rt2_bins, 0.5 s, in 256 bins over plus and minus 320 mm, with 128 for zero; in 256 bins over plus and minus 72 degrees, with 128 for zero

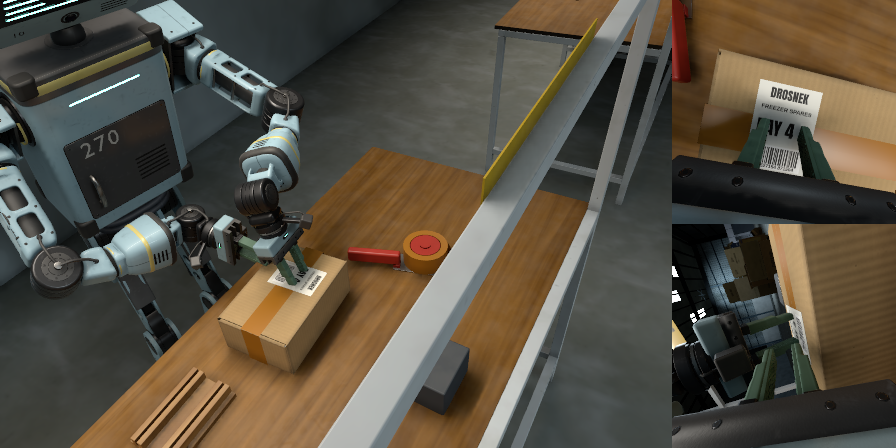R 486 61 135, 95 25 -16, -15 -3 -99, 20. L 568 82 115, 29 8 -95, 26 -97 0, 36. Base. Camera 1272 -411 967, -57 51 -65, 72 68 -10

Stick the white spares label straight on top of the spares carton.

0 105 122 135 128 128 128 208 128 128 128 128 128 128 172 128 128 128
